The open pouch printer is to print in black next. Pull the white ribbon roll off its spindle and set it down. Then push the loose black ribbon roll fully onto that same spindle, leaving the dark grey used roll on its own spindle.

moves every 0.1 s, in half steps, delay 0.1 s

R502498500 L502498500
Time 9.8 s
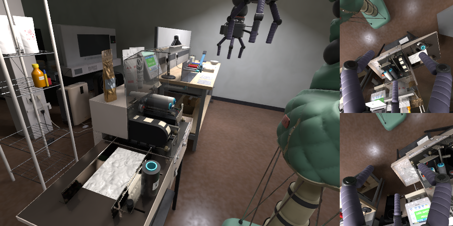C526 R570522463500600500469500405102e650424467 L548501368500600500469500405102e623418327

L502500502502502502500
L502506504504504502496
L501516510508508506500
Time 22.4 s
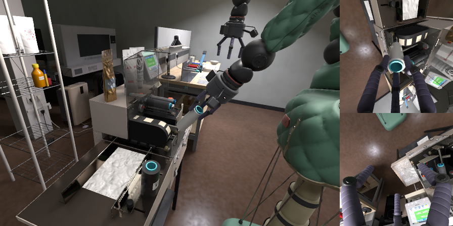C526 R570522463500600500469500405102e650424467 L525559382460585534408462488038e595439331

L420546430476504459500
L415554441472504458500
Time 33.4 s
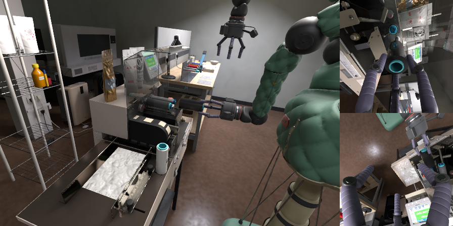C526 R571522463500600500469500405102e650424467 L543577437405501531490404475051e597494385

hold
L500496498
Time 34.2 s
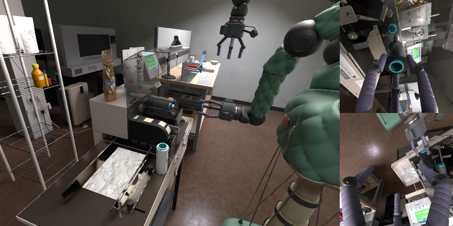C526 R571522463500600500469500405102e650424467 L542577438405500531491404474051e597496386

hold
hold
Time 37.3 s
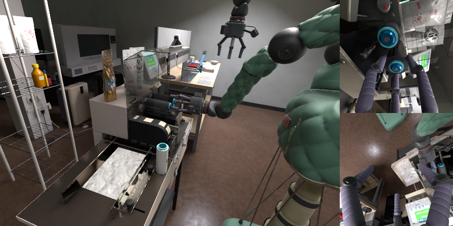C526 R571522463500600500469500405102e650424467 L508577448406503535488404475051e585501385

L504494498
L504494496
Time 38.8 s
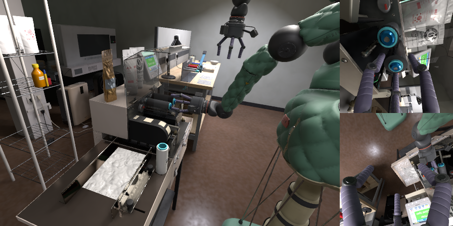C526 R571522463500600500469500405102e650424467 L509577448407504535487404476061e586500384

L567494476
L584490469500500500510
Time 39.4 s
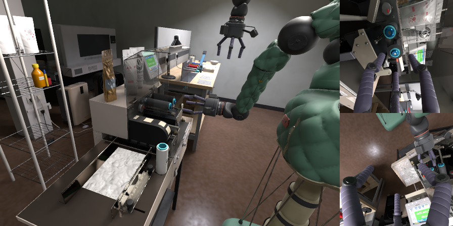C526 R571522463500600500469500405102e650424467 L529574441407505535486404476061e592491382

L568470466
L547476477502500502500
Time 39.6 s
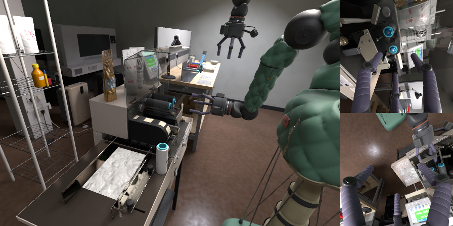C526 R571522463500600500469500405102e650424467 L536571437406505535486404476080e594488381

L527484485
hold
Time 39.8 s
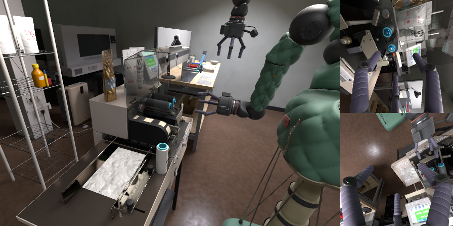C526 R571522463500600500469500405102e650424467 L539570436406504535486404476079e595487381

hold
hold
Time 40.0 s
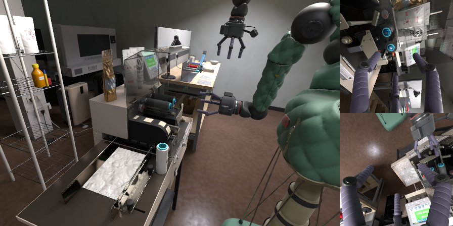C526 R571522463500600500469500405102e650424467 L540569435406504535487404475079e596486380

hold
hold
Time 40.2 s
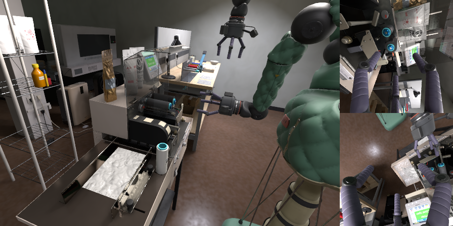C526 R571522463500600500469500405102e650424467 L540569435406504535487404475079e596486380

hold
L502498498
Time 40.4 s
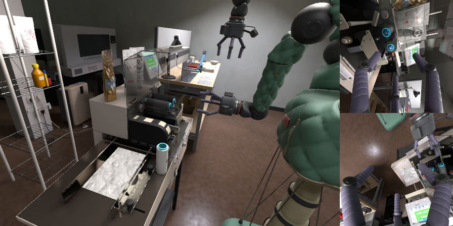C526 R571522463500600500469500405102e650424467 L540569435406504535487404475079e596486380

hold
hold
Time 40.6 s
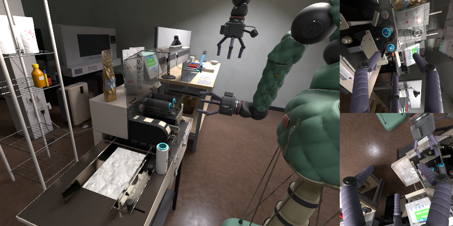C526 R571522463500600500469500405102e650424467 L540570435406504535487404475079e596486380

hold
hold
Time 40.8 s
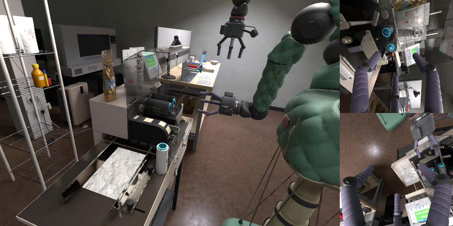C526 R571522463500600500469500405102e650424467 L540570435406504535487404475080e596486380

done
